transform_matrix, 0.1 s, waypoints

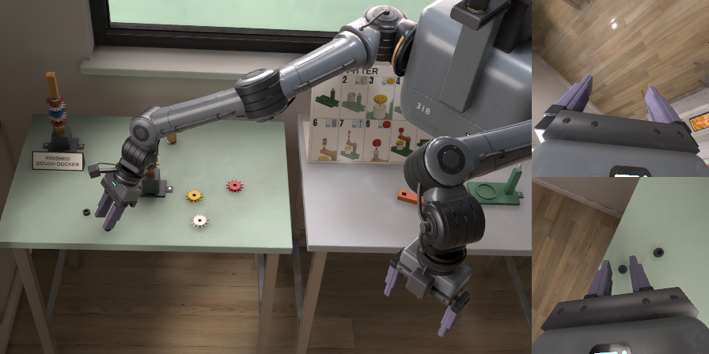R 649 -549 43, 51 -9 -85, -18 -98 0, 33. L 593 245 461, 0 0 -100, 0 100 0, 94. Base. Camera 1263 458 1390, -54 -44 -72, -69 72 7
right matrix: 0.840 -0.183 0.510 0.649 -0.157 -0.983 -0.094 -0.549 0.519 -0.001 -0.855 0.043; gripper: 0.033
left matrix: -1.000 0.000 0.001 0.593 0.000 1.000 0.000 0.245 -0.001 0.000 -1.000 0.461; gripper: 0.094
base: 0.000 0.000 0.000

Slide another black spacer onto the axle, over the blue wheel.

right matrix: 0.839 -0.184 0.512 0.649 -0.157 -0.983 -0.096 -0.549 0.521 0.001 -0.853 0.021
base: 0.000 0.000 -0.001
